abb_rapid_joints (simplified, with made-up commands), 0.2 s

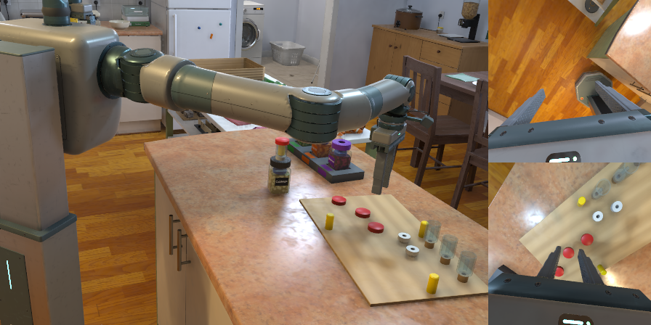R joints 98 100 -98 86 -91 90 85, 351 -781 106, 0 0 -100, -99 16 0, 44. L joints -27 130 40 122 123 -76 51, 457 311 306, 0 0 -100, 0 -100 0, 128. Torso joints 763. Base. Camera -928 -935 668, 85 36 -39, 41 -91 5
T_ROB_R: MoveAbsJ [98.4,99.9,-98.2,85.9,-91.5,89.8,85.1], v10, fine, tool0;
T_ROB_R: g_MoveTo 44.0;
T_ROB_L: MoveAbsJ [-27.2,130.1,39.9,122.2,123.1,-76.5,51.2], v10, fine, tool0;
T_ROB_L: g_MoveTo 128.0;
Set_torso [762.8];
Set_base [0.0,0.0,0.0];

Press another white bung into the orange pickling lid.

T_ROB_R: MoveAbsJ [98.7,104.4,-100.0,80.6,-91.8,87.9,75.8], v300, fine, tool0;
T_ROB_L: MoveAbsJ [-27.3,130.1,39.9,122.3,122.9,-76.3,51.3], v10, fine, tool0;
Set_torso [763.8];
